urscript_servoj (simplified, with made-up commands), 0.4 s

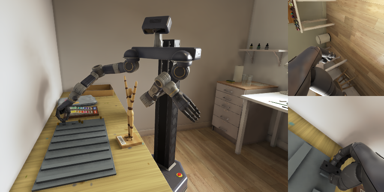R joints 67 78 -106 86 39 -56 74, 546 -411 48, 2 -2 -100, 84 -55 3, 17, tips 15 31 124, 24 63 125, 6 63 125, -10 40 60, -21 39 55. L joints -69 46 81 135 -96 -93 -35, 199 341 185, -70 29 -65, -58 -76 29, 96, tips 15 12 123, 21 -106 124, 4 -106 125, -13 -107 122, -28 -104 102. Torso joints 515. Base. Camera 1054 718 533, -74 -61 -27, -64 77 1
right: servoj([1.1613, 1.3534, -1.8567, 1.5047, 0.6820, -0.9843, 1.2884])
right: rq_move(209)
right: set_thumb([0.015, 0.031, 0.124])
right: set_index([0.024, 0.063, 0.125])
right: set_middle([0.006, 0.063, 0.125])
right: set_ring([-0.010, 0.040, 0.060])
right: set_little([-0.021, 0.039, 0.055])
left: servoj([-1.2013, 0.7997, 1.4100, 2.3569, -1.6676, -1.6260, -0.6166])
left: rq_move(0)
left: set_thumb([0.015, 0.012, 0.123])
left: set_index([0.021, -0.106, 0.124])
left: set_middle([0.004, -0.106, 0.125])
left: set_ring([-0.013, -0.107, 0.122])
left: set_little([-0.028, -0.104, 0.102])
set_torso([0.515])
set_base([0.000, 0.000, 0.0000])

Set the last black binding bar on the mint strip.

right: servoj([1.2878, 1.4335, -1.8332, 1.5738, 0.7837, -0.9559, 1.1792])
right: rq_move(249)
right: set_thumb([0.017, 0.044, 0.120])
right: set_index([0.023, 0.055, 0.123])
right: set_middle([0.006, 0.057, 0.122])
right: set_ring([-0.010, 0.041, 0.058])
right: set_little([-0.021, 0.040, 0.053])
left: servoj([-1.2023, 0.8001, 1.4091, 2.3579, -1.6692, -1.6269, -0.6170])
set_base([0.000, 0.000, -0.0002])
